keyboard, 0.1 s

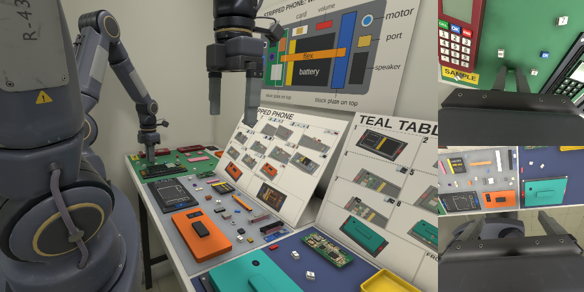R 23 53 413, 0 100 0, 50 0 -87, 110. L -294 329 923, 0 100 0, 70 0 -72, 19. Base. Camera 348, 1 28 96, 100 -3 0

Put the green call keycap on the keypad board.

L> x10
